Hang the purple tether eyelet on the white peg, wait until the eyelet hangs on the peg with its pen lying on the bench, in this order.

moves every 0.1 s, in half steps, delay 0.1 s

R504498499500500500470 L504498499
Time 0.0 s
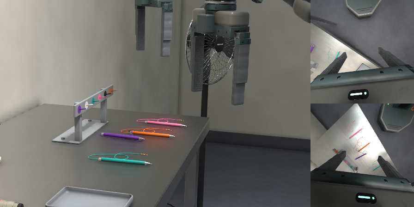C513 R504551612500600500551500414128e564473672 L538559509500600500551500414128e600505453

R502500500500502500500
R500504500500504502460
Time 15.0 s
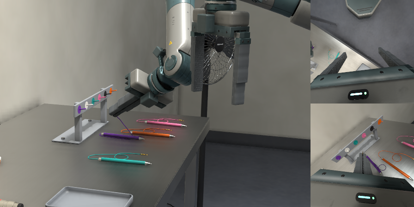C513 R477591596431554548572544554002e531491620 L538559509500600500551500414128e600505453

R496494486532460495500e497514505
R496494486532460495500e498506500
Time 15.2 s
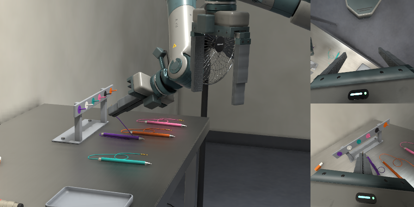C513 R476590595425550544564536568002e531492621 L538559509500600500551500414128e600505453

R496494486531460493500e500502500
R494494485531460493500e500508512
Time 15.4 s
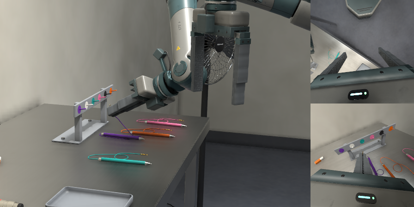C513 R475590594422548540557530576002e531492621 L538559509500600500551500414128e600505453

R492494485533460493500e500506516
R486494488531460493500
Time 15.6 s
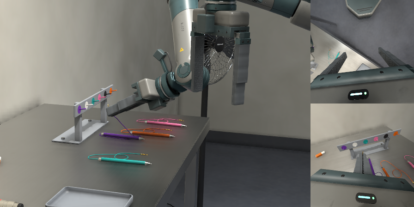C513 R475590592418546535549521585002e531493623 L538559509500600500551500414128e600505453

R480494491529462494500
R477494493525468494500e504494516
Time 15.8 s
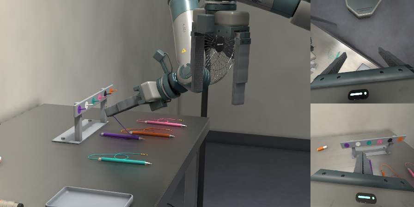C513 R473590591415544530539512591002e531491623 L538559509500600500551500414128e600505453

R481496495520476497500e502508524
R488496498514484498500e500514528
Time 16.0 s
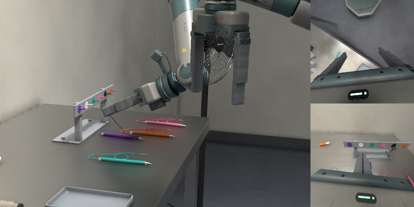C513 R471589591414544525530504595002e532491625 L538559509500600500551500414128e600505453

R494496499506490499500
hold
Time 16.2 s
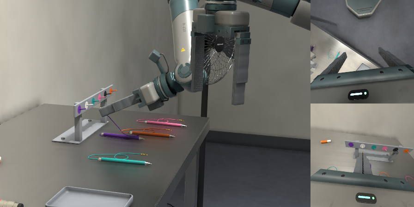C513 R470589591413543523526501597002e532492627 L538559509500600500551500414128e600505453

hold
hold
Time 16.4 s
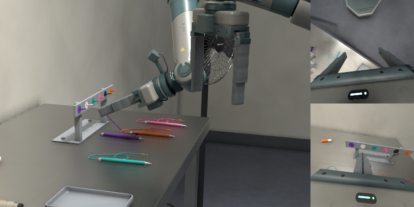C513 R470589591413544522524500597002e532492628 L538559509500600500551500414128e600505453

R500496500
R498496500
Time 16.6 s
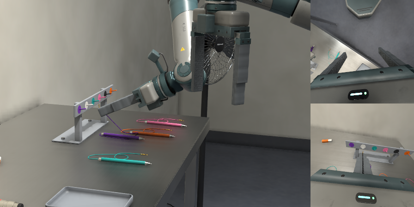C513 R469589591413544522524500597002e532492628 L538559509500600500551500414128e600505453

R492494501
R490494499
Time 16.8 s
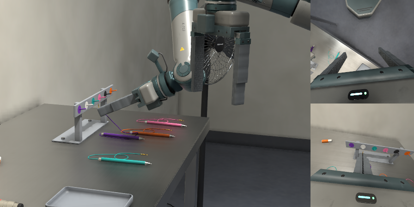C513 R469589591413544522525500597002e532492628 L538559509500600500551500414128e600505453

R488492500
R490494501
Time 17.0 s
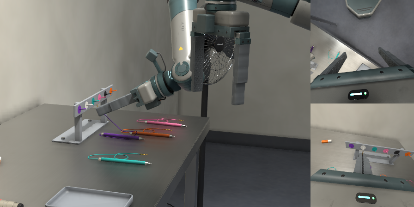C513 R468589591413544522525500597002e532492628 L538559509500600500551500414128e600505453

R494494501
hold
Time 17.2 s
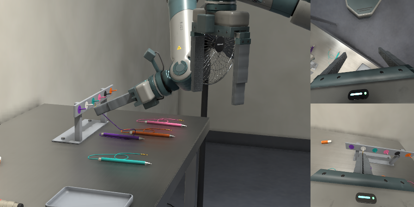C513 R467588591413544522525500597002e532492629 L538559509500600500551500414128e600505453

hold
hold
